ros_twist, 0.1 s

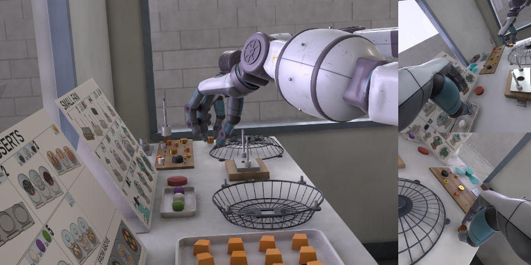R 766 -423 32, -1 0 -100, 87 49 -1, 6, tips 21 39 153, 24 75 155, 9 54 86. L 744 97 147, 25 -24 -94, -69 64 -35, 40, tips 22 -28 153, 30 -88 154, 6 -88 154. Base. Camera 707 1263 386, 5 -98 -20, -100 -4 -5

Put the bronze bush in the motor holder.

right_twist: {linear: {x: 0.003, y: 0.000, z: 0.103}, angular: {x: 0.00, y: 0.00, z: 0.00}}
right_gripper: {position: 0.000}
right_thumb: {thumb_x: 0.000, thumb_y: 0.000, thumb_z: 0.000}
right_index: {index_x: 0.000, index_y: 0.000, index_z: 0.000}
right_middle: {middle_x: 0.000, middle_y: 0.000, middle_z: -0.014}
left_twist: {linear: {x: 0.000, y: 0.000, z: 0.000}, angular: {x: 0.00, y: 0.00, z: 0.00}}
left_gripper: {position: 0.040}
left_thumb: {thumb_x: 0.000, thumb_y: 0.000, thumb_z: 0.000}
left_index: {index_x: 0.000, index_y: 0.000, index_z: 0.000}
left_middle: {middle_x: 0.000, middle_y: 0.000, middle_z: 0.000}
cmd_vel: {linear: {x: 0.000, y: 0.000}, angular: {z: 0.00}}
